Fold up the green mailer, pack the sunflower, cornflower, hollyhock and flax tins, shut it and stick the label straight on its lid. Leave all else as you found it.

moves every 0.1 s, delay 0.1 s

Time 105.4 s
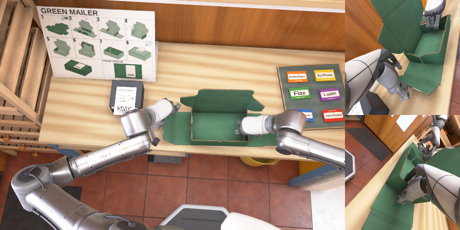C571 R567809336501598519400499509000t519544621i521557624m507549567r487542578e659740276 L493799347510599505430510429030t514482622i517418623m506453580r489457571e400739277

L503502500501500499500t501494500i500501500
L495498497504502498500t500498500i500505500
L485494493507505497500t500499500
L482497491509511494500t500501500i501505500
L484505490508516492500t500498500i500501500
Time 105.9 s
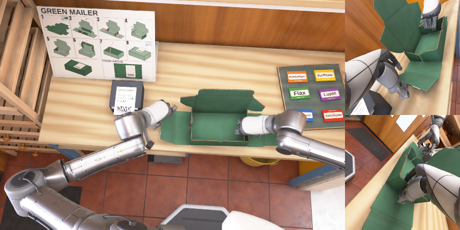C571 R567809336500598519400499509000t519544621i521557624m507549567r487542578e660740276 L490798346513599511426517435026t515480622i517423623m506453580r489457571e397737273

L487512491506519492500t500489498i501508497m500500498r500500498
L490515492504521493500t500499500i500501500m501500500r500500501
L492515493502520495500t500499501m500500501r500500501
L491514495501518497500t500501501i500498502e513443557
L493514494500519499500t501490499i501508498m500500499r500500498e522454556
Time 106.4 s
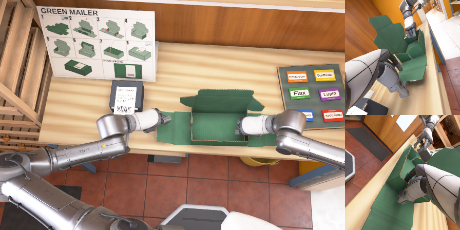C571 R567809336501598519400499509000t519544621i521557624m507549567r487542578e660740276 L485805341529595512412532466021t515477622i517425623m507453580r489457571e392717281

L497514491499521500500t500499500i500500501m500499500r499500500
L505511492498520500500t500499500i499498500r500500501
R501509498 L517506494498515501500i499495501m500500501r500500501
L524498496499508501500
L525490498
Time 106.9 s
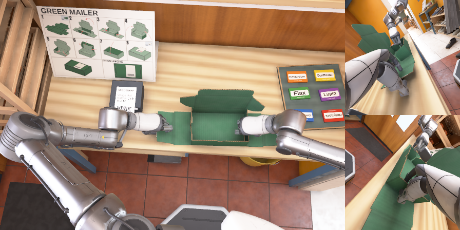C571 R567809336501598519400499509000t519544621i521557624m507549567r487542578e660740276 L488810337532595502406533495018t516473622i517425623m507453580r489457572e404703303

L522482499500501500500
L519475499
L518471499
L520471500
L523474499
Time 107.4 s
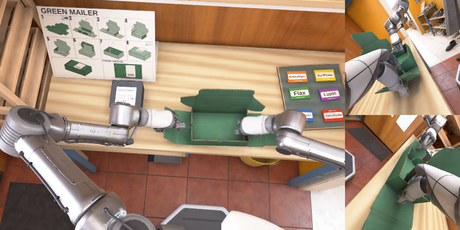C571 R567809336501598519400499509000t519544621i521557624m507549567r487542579e660740276 L498798336532595502405532496019t516475622i517425623m507453580r489457571e405699306

L527478499
L530482499
L532486499
L533491499t500497499
L535496499
